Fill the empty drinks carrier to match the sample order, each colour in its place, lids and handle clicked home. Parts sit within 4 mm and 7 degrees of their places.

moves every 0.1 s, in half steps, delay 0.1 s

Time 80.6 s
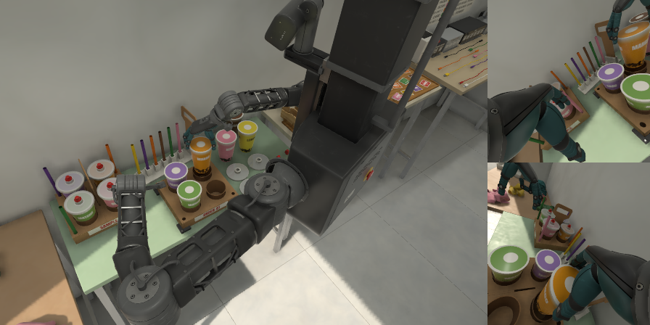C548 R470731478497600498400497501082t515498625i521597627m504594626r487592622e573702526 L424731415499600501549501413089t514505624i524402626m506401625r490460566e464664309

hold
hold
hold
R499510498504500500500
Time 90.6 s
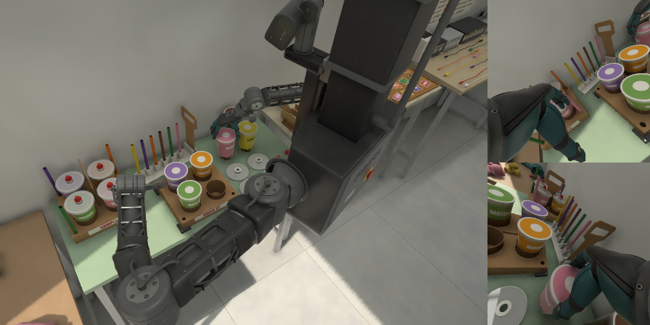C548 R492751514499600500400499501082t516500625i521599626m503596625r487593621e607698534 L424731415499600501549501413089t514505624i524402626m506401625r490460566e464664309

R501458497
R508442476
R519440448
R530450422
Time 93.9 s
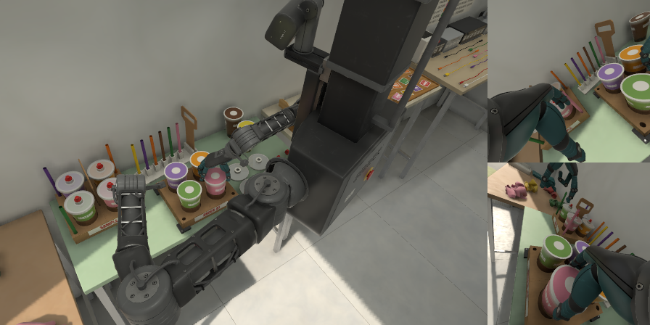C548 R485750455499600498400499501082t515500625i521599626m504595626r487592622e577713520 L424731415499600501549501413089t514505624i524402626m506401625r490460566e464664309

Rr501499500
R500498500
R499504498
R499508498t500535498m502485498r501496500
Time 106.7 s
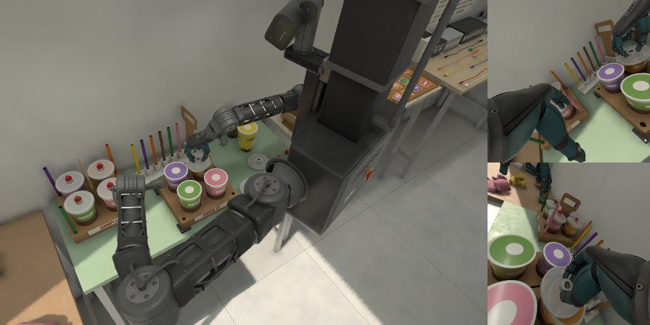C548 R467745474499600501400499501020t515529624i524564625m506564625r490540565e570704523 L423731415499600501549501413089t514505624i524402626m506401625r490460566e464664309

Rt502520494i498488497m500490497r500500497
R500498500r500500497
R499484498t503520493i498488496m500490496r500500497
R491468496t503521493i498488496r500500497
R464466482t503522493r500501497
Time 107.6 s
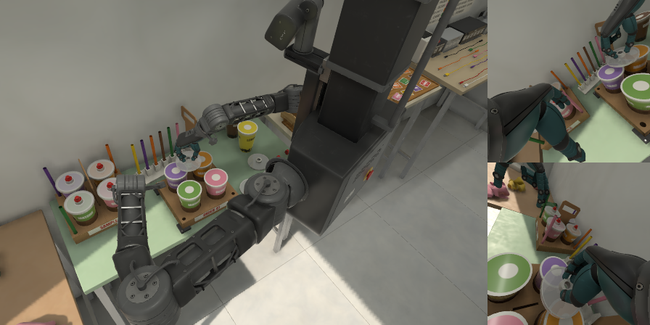C548 R456738468499600501400499501019t515529624i524563625m506563625r490541557e559702518 L423731415499600501549501413089t514505624i524402626m506401625r490460566e464664309

R458496479
R478500488
hold
R500500500
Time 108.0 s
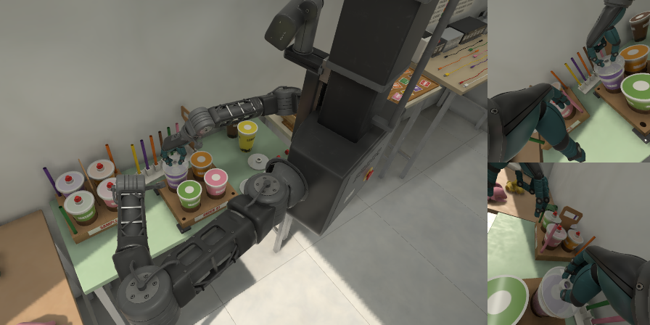C548 R447737462499600501400499501018t515530624i525563626m506564625r490542556e550699511 L423731415499600501549501413089t514505624i524402626m506401625r490460566e464664309

hold
R500502500
R496508502497500495500
R494518501496500488500
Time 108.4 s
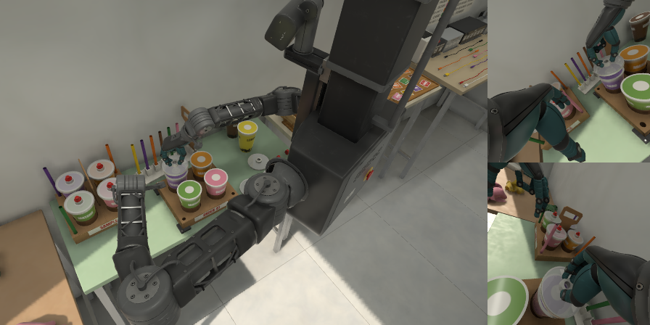C548 R446738462499600501400499501018t515530624i525563626m506564625r490542556e550700511 L423731415499600501549501413089t514505624i524402626m506401625r490460566e464664309

R490522503497500486500
R492522502497500486500
R498518501
R504514500
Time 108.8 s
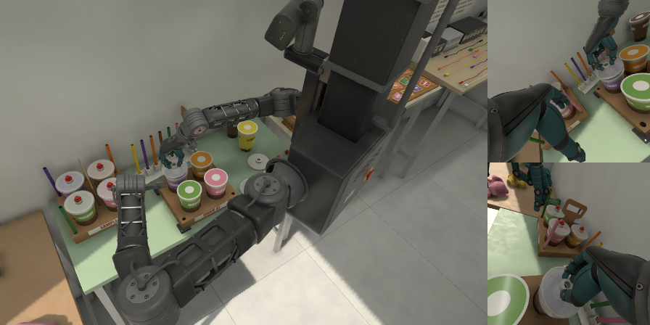C548 R445742463508600499400508501018t515530624i525563626m506564625r490542556e547699508 L423731415499600501549501413089t514505624i524402626m506401625r490460566e464664309

R507510501499500503500
R509506500500500504500
R507504501499500507500
R506504499501500511500
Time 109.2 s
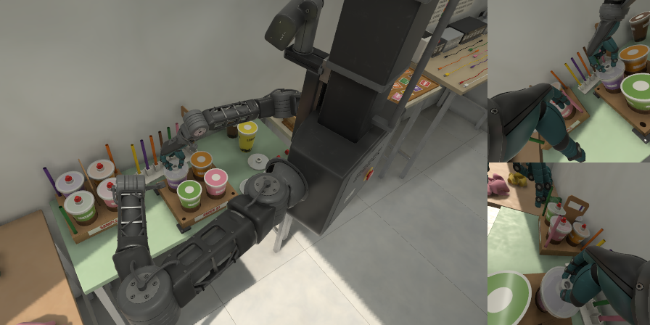C548 R446744463508600499400508501018t515530624i525563626m506564625r490542556e548700509 L423731415499600501549501413089t514505624i524402626m506401625r490460566e464664309

R504506500501500511500
R504508500501500511500t504523492i496486495r500501500
R502510499500500509500
R502512499501500506500
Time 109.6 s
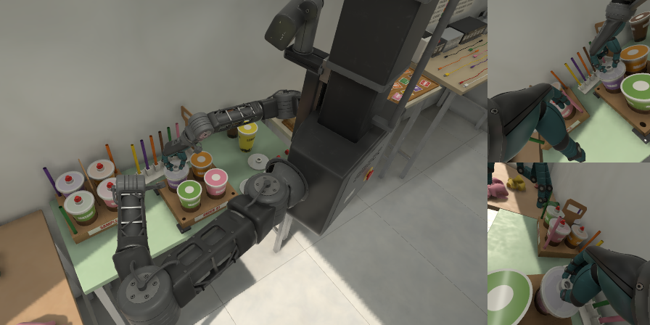C548 R447745463500600499400500501019t515530624i525563626m506564625r490543556e551703510 L423731415499600501549501413089t514505624i524402626m506401625r490460566e464664309

R500518500
R500524500
R501524502
Rt502524492i499487496m499490496
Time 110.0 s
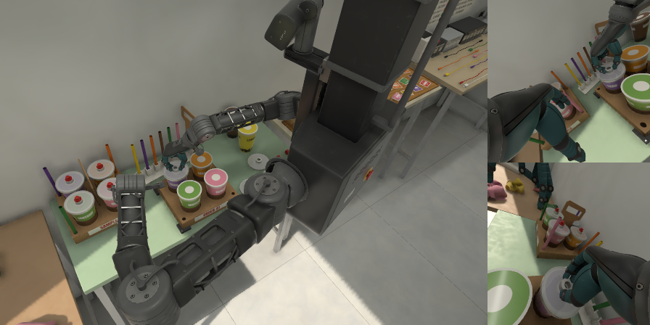C548 R446746463496600499400496501019t516529624i523563625m506563625r490543556e552704510 L423731415499600501549501413089t514505624i524402626m506401625r490460566e464664309

hold
hold
R504516500
R504510500
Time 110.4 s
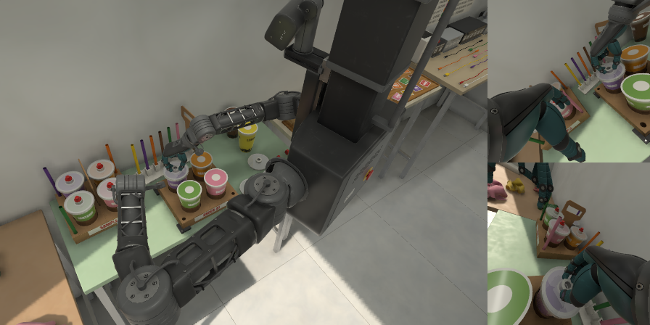C548 R446746463497600499400497500018t515529624i525562625m505563624r490543556e552704510 L423731415499600501549501413089t514505624i524402626m506401625r490460566e464664309

R503504501
R501498502t502518494i498491497m500492497
Rt501506499i499497499m500497499
Rt500499500i500501500m500501500
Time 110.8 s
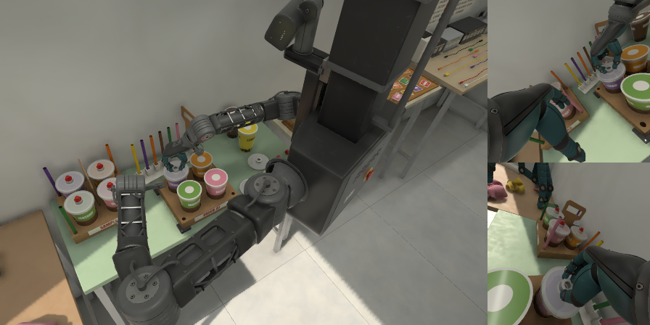C548 R446746463497600499400497501018t515529624i525563625m505563625r490543556e552704510 L423731415499600501549501413089t514505624i524402626m506401625r490460566e464664309

R500500500t500497500i500503500m500503500
Rt500495500i500504500m500505500
Rt500491500i500510500m500509500r500498504
Rt500494500i499508500m501507500r500499505
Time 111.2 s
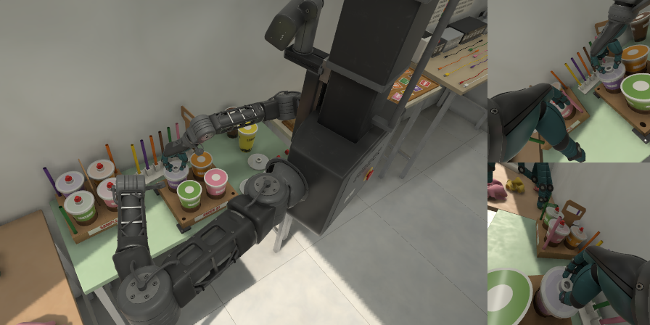C548 R446746463497600499400497501028t515525624i525567626m505568625r490543556e552704510 L423731415499600501549501413089t514505624i524402626m506401625r490460566e464664309

Ri499504500r500499505
Rr500499505
Rr500499505
R500496500t500497500i500503499m500503500
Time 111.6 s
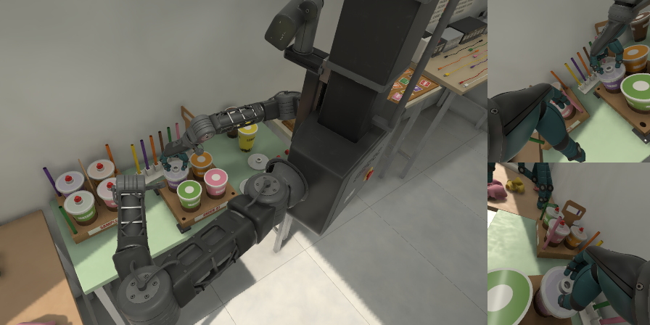C548 R446746463497600499400497501038t515520624i524573626m506573625r490541563e552704510 L423731415499600501549501413089t514505624i524402626m506401625r490460566e464664309

R503478501
R512458505i500502500e505482518
R545462522e533486539
R582480535e569498557
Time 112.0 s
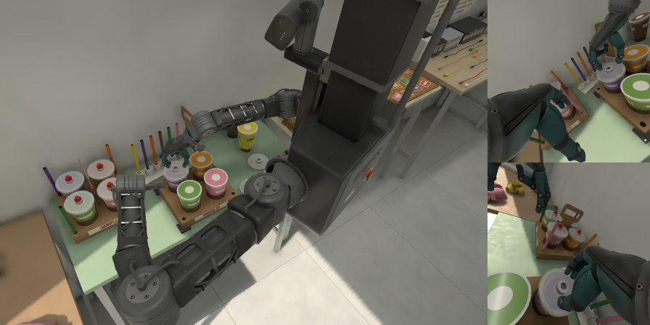C548 R448740464497600499400497501044t515517624i524576625m506576625r490541566e552702512 L423731415499600501549501413089t514505624i524402626m506401625r490460566e464664309

R609496539
R615496532
R613494519
R615496505
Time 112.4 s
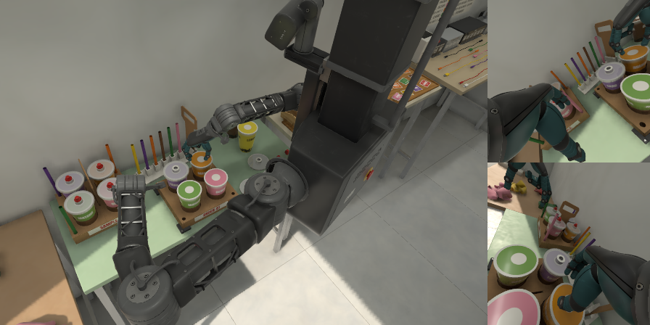C548 R470739471497600499400497501044t515517624i524576625m506576625r490541566e569703524 L423731415499600501549501413089t514505624i524402626m506401625r490460566e464664309

R617502492
R616510486501500497500e585498522
R609532485e584500516
R600554490501500497500
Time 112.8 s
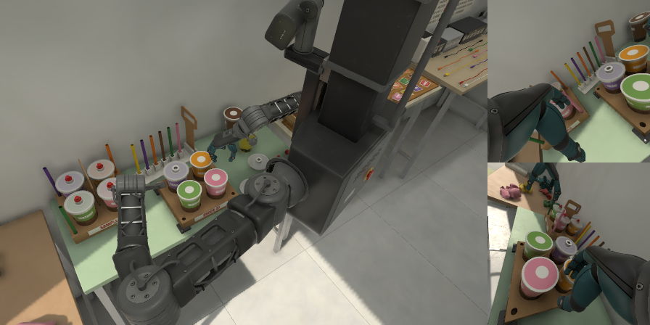C548 R494740471497600499400497501044t515517624i524576625m506576625r490541566e588703530 L423731415499600501549501413089t514505624i524402626m506401625r490460566e464664309

R588576496
R577588502501500497500
R570596505
R565592505
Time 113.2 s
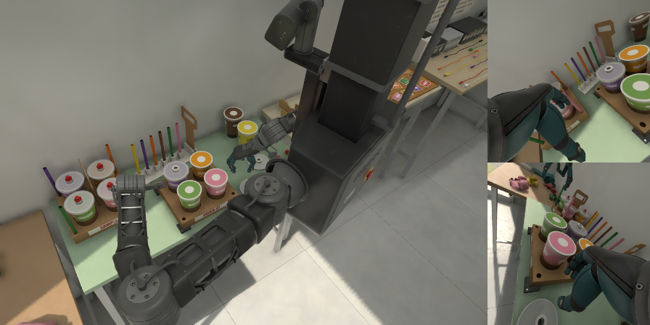C548 R511756471498600500400498501044t515517624i524576625m506576625r490541566e606705530 L423731415499600501549501413089t514505624i524402626m506401625r490460566e464664309

R554574504
R539552503
R519526502
R505510502502500499500
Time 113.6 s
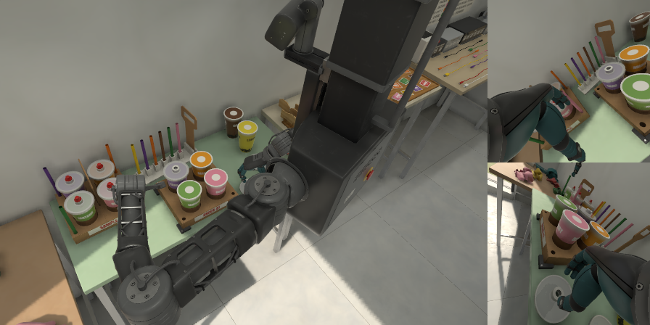C548 R521770472498600500400498502044t515517624i524576625m506576625r490541566e618707528 L423731415499600501549501413089t514505624i524402626m506401625r490460566e464664309

hold
hold
R500512500t500501500e496498502
R500524500t500506500i499497500m500498500
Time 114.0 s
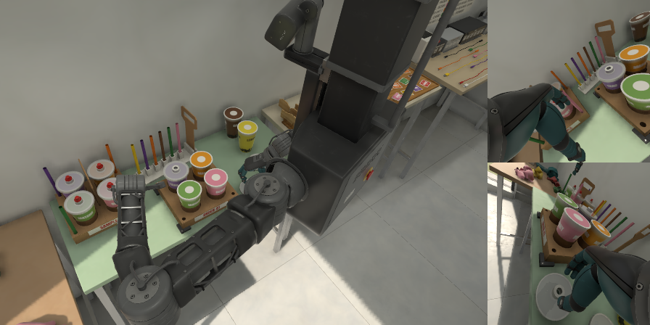C548 R521770472498600500400498502044t515517624i524576625m506576625r490541566e619707527 L423731415499600501549501413089t514505624i524402626m506401625r490460566e464664309

R498536501t500502500i500498500
R498540501t500506500i500497500m500497500r500500499
R500534500t500503500i500495500m500496500r500499500
R500524500t500510500i500488500m500489500
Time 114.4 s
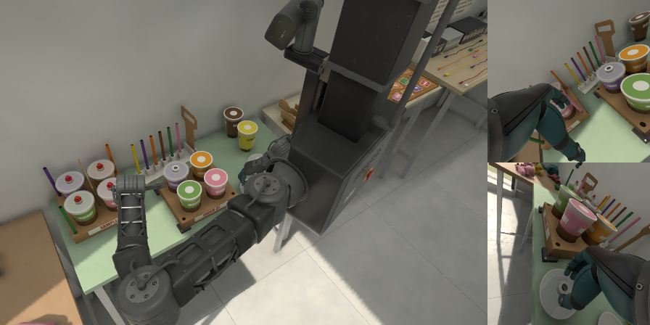C548 R520778472499600500400499502034t515523624i524572625m506573625r490541565e618709526 L423731415499600501549501413089t514505624i524402626m506401625r490460566e464664309

Rt500510500i500488500m500489500
R500504500t500509500i500494500m500490500
Rt500501499m500499499
Rt501511496i499493497m500496497r500501499
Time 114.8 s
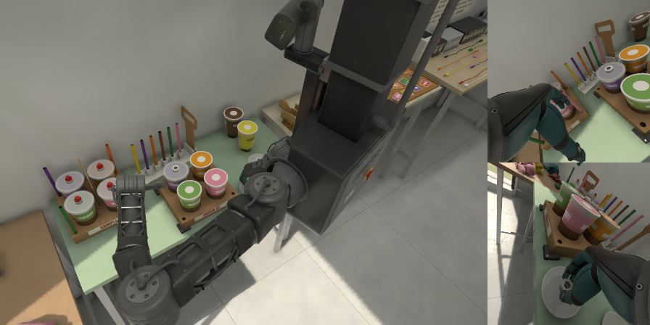C548 R520780472498600500400498502021t515528625i524564626m506564626r490540566e618709526 L423731415499600501549501413089t514505624i524402626m506401625r490460566e464664309

Rt502521493i498489496m499492496r500500497
Rt503525491i498488496m499490496
R500500500r500500497
R500496500t503524492i498486496m500490496r500500497
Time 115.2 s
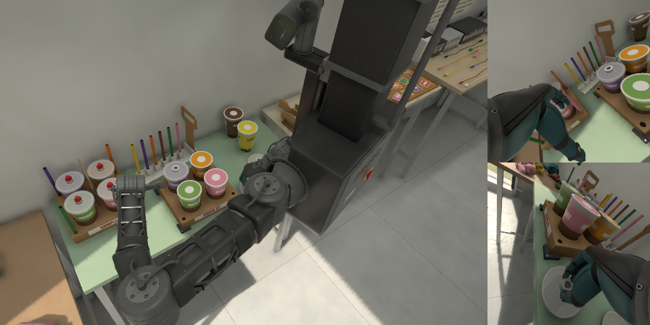C548 R520780472499600500400499502019t515530624i524563625m506564624r490540563e618710526 L423731415499600501549501413089t514505624i524402626m506401625r490460566e464664309

R500478500r500500497
R498454501i497486495r500500497
R498424501
R496402500r500501497e494468523
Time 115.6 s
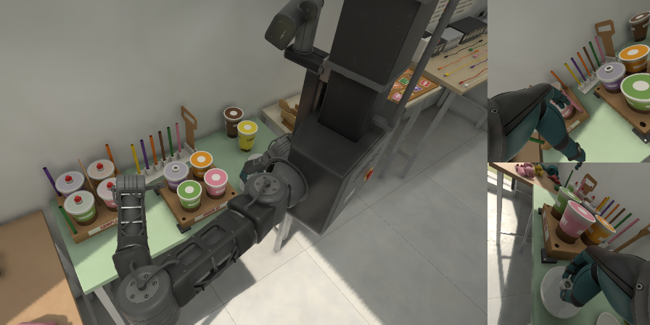C548 R520773472498600500400498502019t515530624i524563626m506564624r490540559e618708526 L423731415499600501549501413089t514505624i524402626m506401625r490460566e464664309

R488390499e482466527
R475390499
R452402497r500501499
R429418498
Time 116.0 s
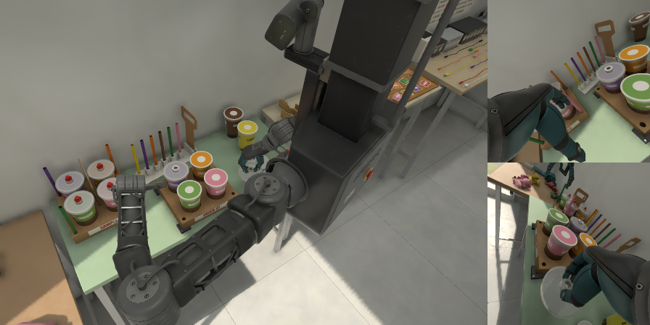C548 R517751472498600501400498501019t515530624i524564626m506564624r490541557e615702531 L424731415499600501549501413089t514505624i524402626m506401625r490460566e464664309

R407440498
R396458494r500501499e393504496
R393470482e387506485
R395472470e387506476
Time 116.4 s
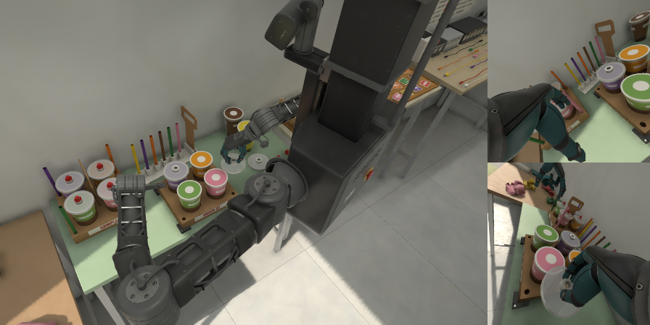C548 R496739470499600501400499501019t515530624i524564626m506564624r490543555e590703531 L423731415499600501549501413089t514505624i524402626m506401625r490460566e464664309

R401474451e388508465
R409476436e391506457
R421476423e395504448
R426480416e401500442
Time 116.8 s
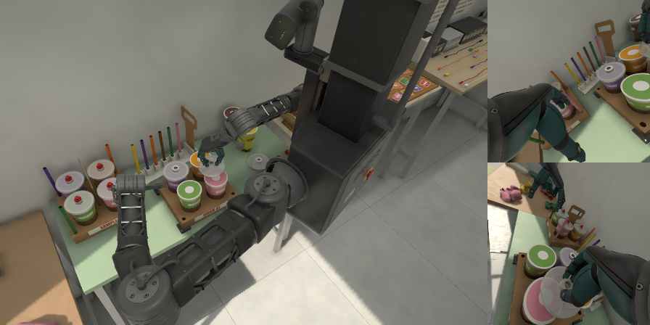C548 R479734459499600501400499501019t515530624i524564626m506564624r490543555e572704524 L423731415499600501549501413089t514505624i524402626m506401625r490460566e464664309

R429494417e412500437
R431510425e428502438
R447526448
R465532471
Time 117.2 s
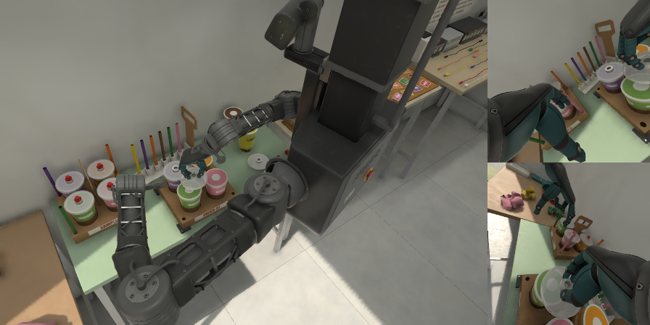C548 R465734442499600501400499501019t515530624i524564626m506564624r490543555e553704511 L423731415499600501549501413089t514505624i524402626m506401625r490460566e464664309

R484524490
hold
hold
hold
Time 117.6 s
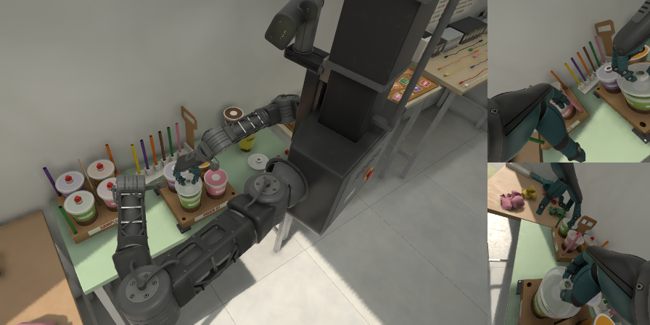C548 R462738440499600501400499501019t515530624i524564626m506564624r490543555e550705507 L423731415499600501549501413089t514505624i524402626m506401625r490460566e464663309

R498508501498500496500
R495516503495500491500
R492522502495500487500
R493524504497500486500
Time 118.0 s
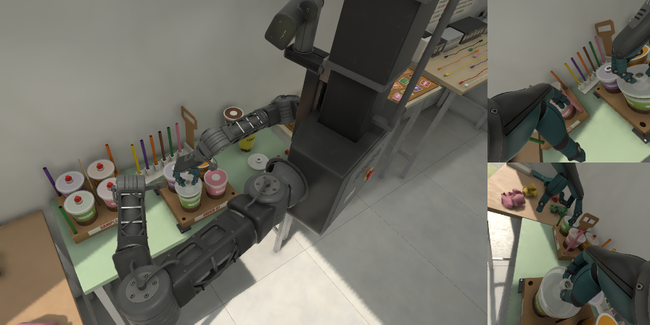C548 R461740440504600499400504501019t515530624i524564626m506564624r490543555e549705505 L423731415499600501549501413089t514505624i524402626m506401625r490460566e464663309

R495522503497500490500
R498516501
R504508500
R508504498
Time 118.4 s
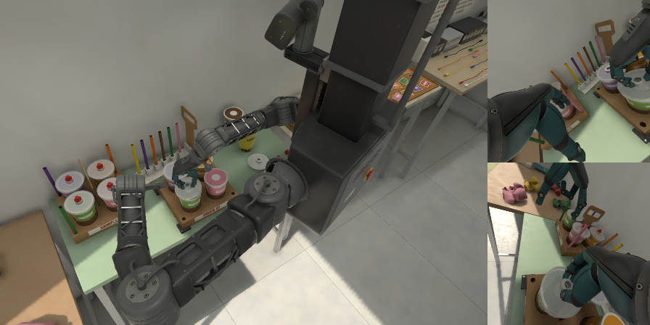C548 R461744441509600498400509501019t515530624i524564626m506564624r490543555e549706504 L423731415499600501549501413089t514505624i524402626m506401625r490460566e464663309

R508504498500500504500
R506504499502500508500
R504504500501500511500
R504504500501500511500
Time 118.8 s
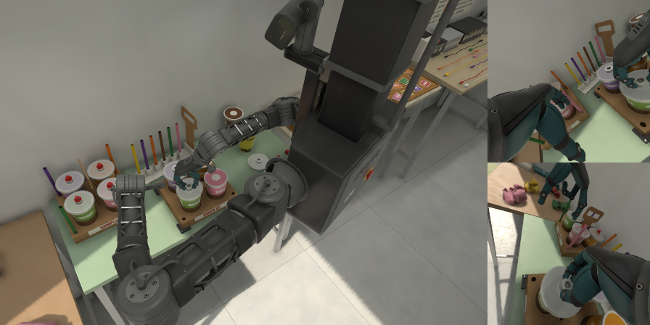C548 R462744440505600499400505501019t515530624i524564626m506564624r490543555e550707505 L423731415499600501549501413089t514505624i524402626m506401625r490460566e464663309

R503506501501500511500
R504506498500500509500
R503512501501500506500
R501516502
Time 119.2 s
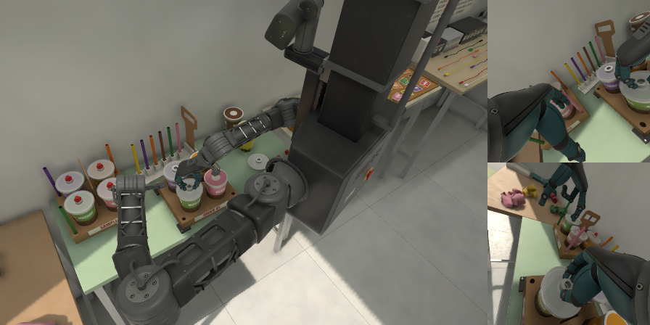C548 R462745440498600499400498501019t515530624i524564626m506564624r490543555e553709506 L423731415499600501549501413089t514505624i524402626m506401625r490460566e464663309

R500518500
R500524500500500500500
R501526502
hold
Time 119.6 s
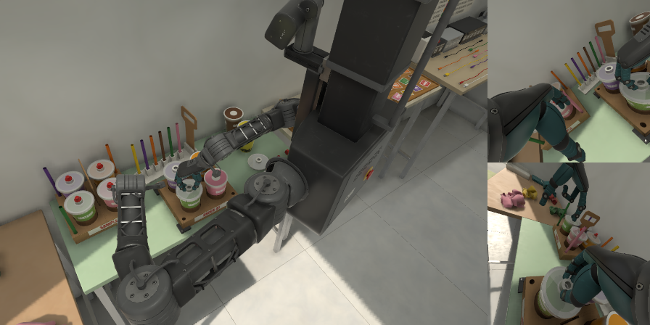C548 R462746440496600498400496501019t515529624i523563625m506563624r490543555e554709506 L423731415499600501549501413089t514505624i524402626m506401625r490460566e464663309

hold
R503518501
R503512501e499498503
R501506502
R501502502t502518494i499490497m500492497
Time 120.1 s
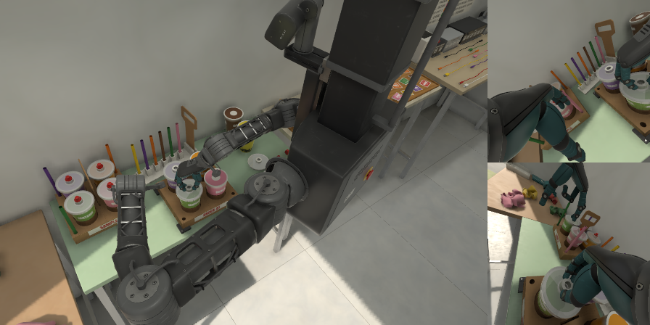C548 R462746440497600498400497501019t515529624i523563625m506563624r490543555e554709507 L423731415499600501549501413089t514505624i524402626m506401625r490460566e464664309

R501500502t500506498i500496499m500497499
Rt500499500i500501500m500501500
Rt500497500i499503500m500503500
Rt500495500i499505500m500505500
Rt500492500i500509499m500509500r500498505
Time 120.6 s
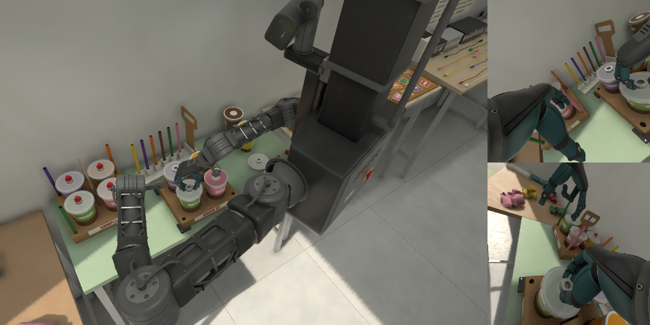C548 R462746441497600499400497501023t515527624i524565626m506565625r490543555e554709507 L423731415499600501549501413089t514505624i524402626m506401625r490460566e464664309

Rt500492501i500507500m500507501r500499506
Rt500493500r500500507
R502498499t500495500r500499506
R502482499
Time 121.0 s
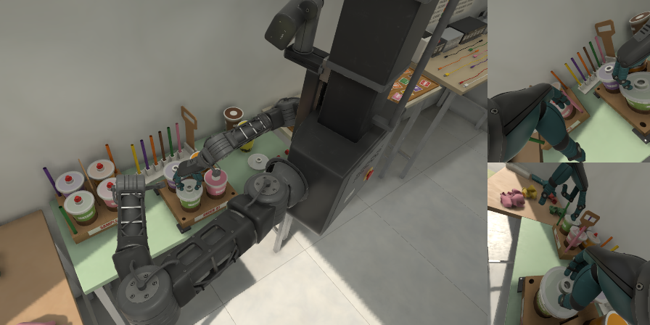C548 R462746441497600499400497501038t515520624i523574625m506573625r490542561e554709507 L423731415499600501549501413089t514505624i524402626m506401625r490460566e464664309

R505464506t500498501i500503500m500503500
R529466530t500500501r500500501
R556484557500502500500t500501500i500502500
R575500574e574496563
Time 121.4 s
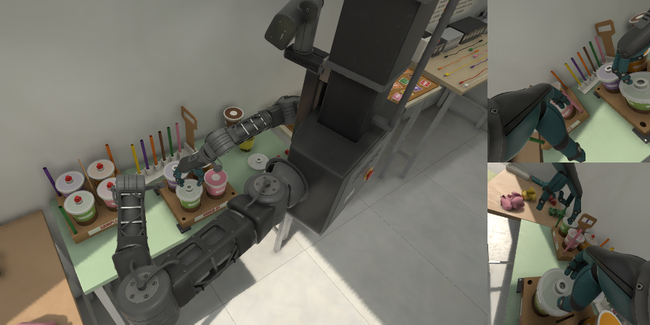C548 R464741443497600499400497501045t515516625i523576625m506576625r490540565e555707510 L423731415499600501549501413089t514505624i524402626m506401625r490460566e464664309

R578506575501504497500e583494563
R576508576e590492558
R576508576e598488552
R579508577502502499500e602482547
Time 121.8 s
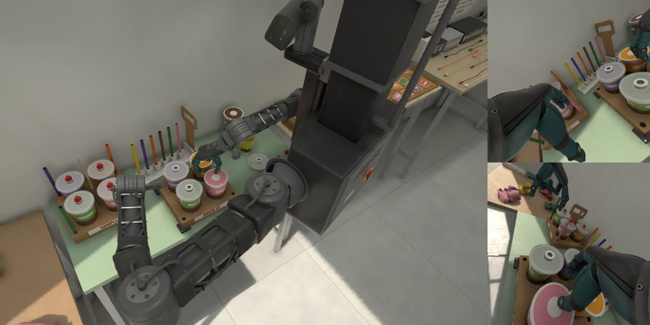C548 R479741459497600499400497503044t515517624i523576625m506576625r490540566e572707523 L423731415499600501549501413089t514505624i524402626m506401625r490460566e464664309

R579508577e604476542
R576510576499504498500e606472536
R576510576
R576516576502502499500
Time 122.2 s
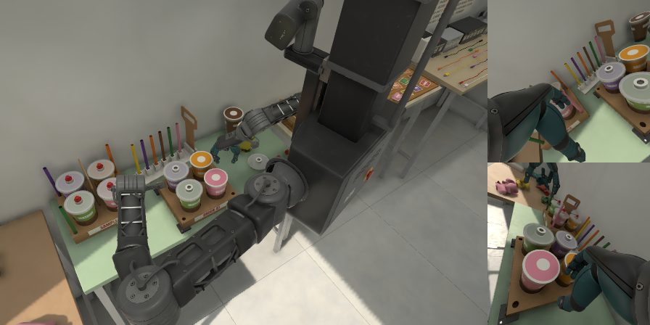C548 R495743475497600499400497505044t515517624i523576625m506576625r490540566e594702532 L423731415499600501549501413089t514505624i524402626m506401625r490460566e464664309

R577524573502502499500
R574534572
R571544570499504498500
R567554567
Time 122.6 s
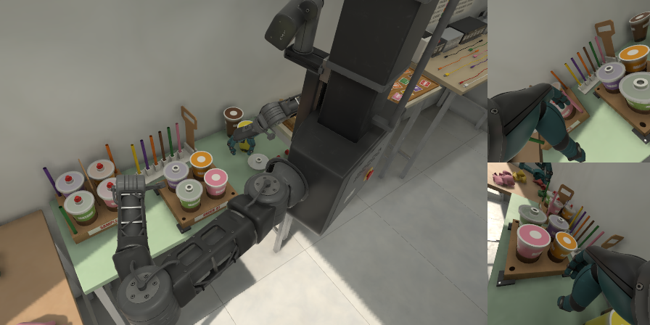C548 R511748490498600500400498506044t515517624i523576625m506576625r490540566e617694535 L423731415499600501549501413089t514505624i524402626m506401625r490460566e464664309

R565562562502504499500
R559570555
R553572547
R539560538
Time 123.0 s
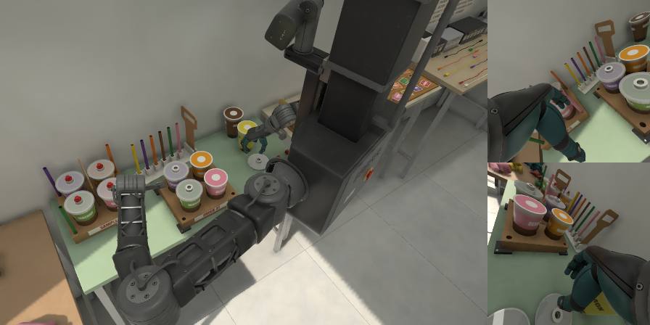C548 R523761503498600500400498509044t515517624i523576625m506576625r490540566e632688533 L424731415499600501549501413089t514505624i524402626m506401625r490460566e464664309

R526544525502502499500
R513522512
R504508503
hold
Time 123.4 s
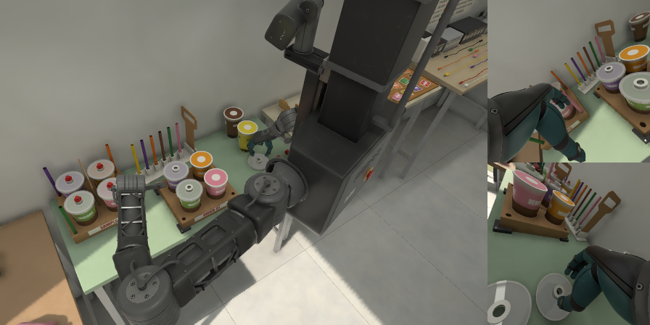C548 R529771509498600501400498510044t515517624i523576625m506576625r490540566e636687531 L423731415499600501549501413089t514505624i524402626m506401625r490460566e464664309

hold
R498510501t500501500i500499500m500499500
R498524501497500499500t500507499i500497499m500497499r500500499
R498536501t500501500i500499500m500499500r500500501e487512502
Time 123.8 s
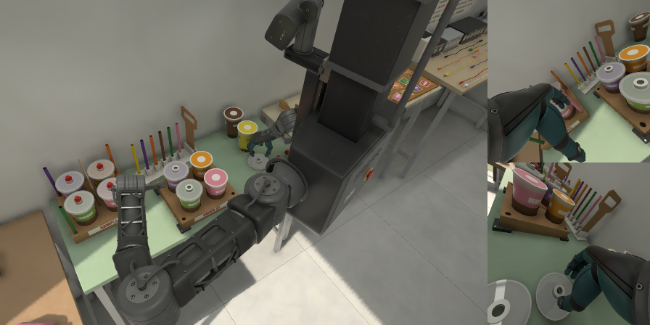C548 R529772509499600500400498510043t515518624i523576625m506576625r490540566e636688531 L423731415499600501549501413089t514505624i524402626m506401625r490460566e464664309

R498540501t500506499i500497499m500497499r500500499
R500534500t500503500i500497500m500496500r500500501
R501524497t500510500i500489500m500489500
R502512499t500509501i500490501m500489501
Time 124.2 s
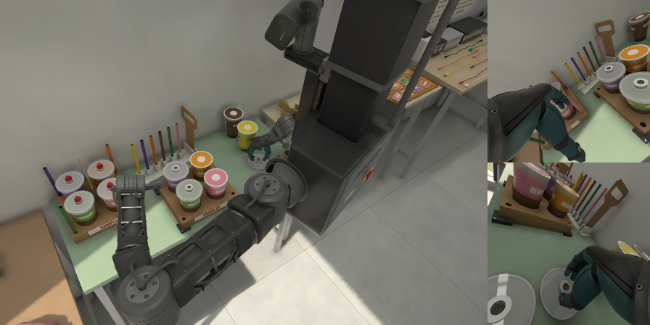C548 R529779509499600499400499510033t515524624i523572625m506571625r490540566e633691531 L423731415499600501549501413089t514505624i524402626m506401625r490460566e464664309

Rt500509500i500489500m500490500
Rt500497500i500498500m500501500
Rt501509497i499497498m500495497r500500498
Rt502519494i499493497m500491496r500500497
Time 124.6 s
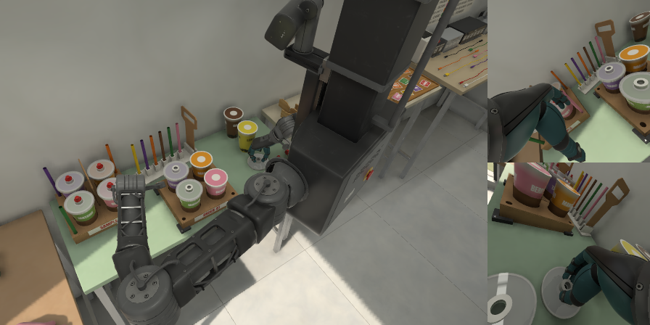C548 R529780509499600500400499510023t515527625i524564626m506565626r490540566e633691531 L423731415499600501549501413089t514505624i524402626m506401625r490460566e464664309

R500502500t502522493i499491497m500490496r500500497
Rt501517495i499493498m500492497r500500497
R498496501r500500497
R497480499r500500497
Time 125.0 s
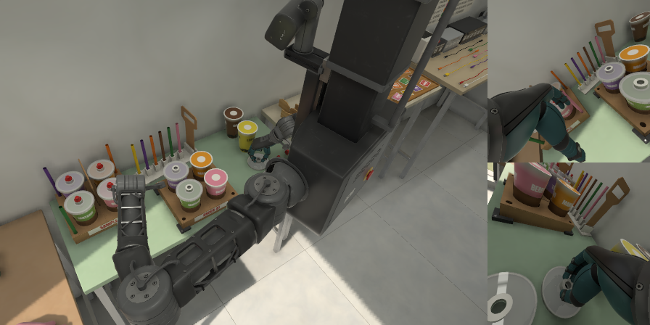C548 R529780509499600499400499510019t516529624i524563625m506565625r490541562e633691531 L423731415499600501549501413089t514505624i524402626m506401625r490460566e464664309

R496456497r500500497
R486428489
R471412479m499491497r500501497
R451414460
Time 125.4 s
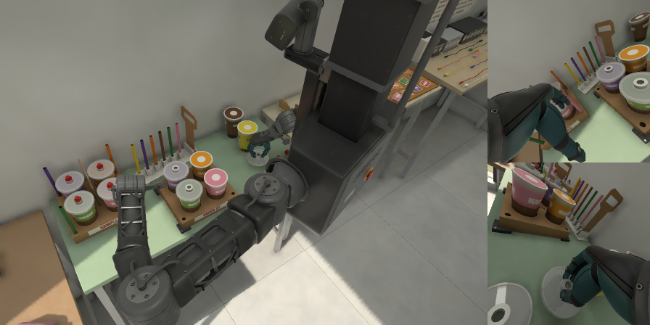C548 R527769508499600500400499510019t515529624i524563625m506565625r490541559e634688532 L424731415499600501549501413089t514505624i524402626m506401625r490460566e464664309

R437428447500500500500
R427438440r500501499e427532515
R423444440e412534513
R417444446e402532509
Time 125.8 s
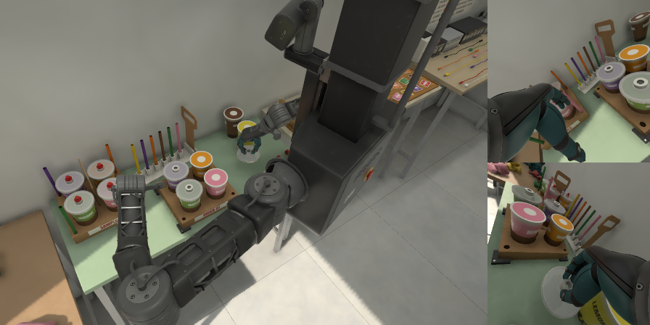C548 R515755497499600500400499510019t515530624i524563625m506565625r490542557e625692534 L423731415499600501549501413089t514505624i524402626m506401625r490460566e464664309

R413446452
R410446460
R407446466
R403446473
